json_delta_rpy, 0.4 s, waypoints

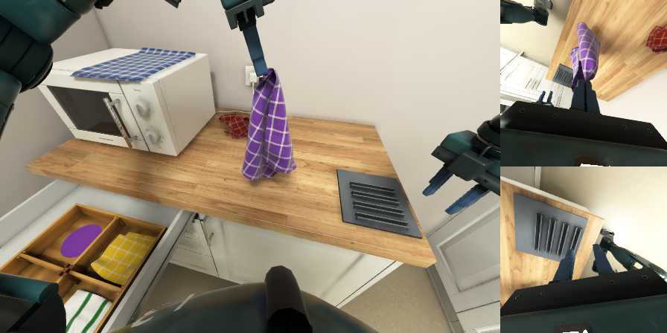R 389 -328 293, 0 0 -100, -90 -43 0, 35. L 473 45 494, 11 -32 -94, 98 20 5, 2. Base. Head 8 42. Camera 112 12 583, 73 10 -67, 14 -99 0

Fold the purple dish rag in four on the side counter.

{"right": {"rotation": {"roll": 0.1, "pitch": 0.0, "yaw": 0.1}}, "left": {"position": {"x": -0.1, "y": 0.2, "z": -0.2}, "grip": 0.00}, "base": {"forward": 0.1, "left": 0.0, "turn_left": 0.0}, "head": {"pan": 0.1, "tilt": -0.1}}
